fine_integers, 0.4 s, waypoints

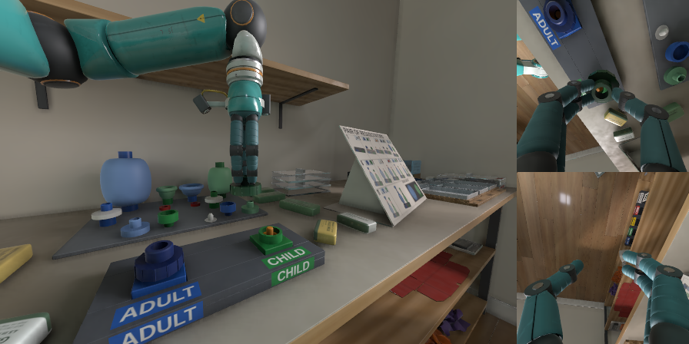R 431 -337 127, 0 0 -100, 55 84 0, 56, tips 0 -37 146, 12 36 147, -12 36 147. L 466 124 147, 0 0 -100, 96 30 0, 22, tips 0 20 145, 12 -19 147, -12 -19 146. Base. Camera 181 24 183, 96 26 -11, 26 -97 0
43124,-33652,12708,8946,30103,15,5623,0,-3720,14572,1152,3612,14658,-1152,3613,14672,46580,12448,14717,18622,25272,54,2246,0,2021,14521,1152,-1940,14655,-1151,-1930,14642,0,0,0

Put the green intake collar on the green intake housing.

43170,-33647,12708,8763,30149,-36,5645,0,-3718,14578,1151,3642,14692,-1152,3619,14699,48255,8126,11290,10483,29586,7,804,0,167,13793,1151,-363,14057,-1152,-495,14142,3,-14,0
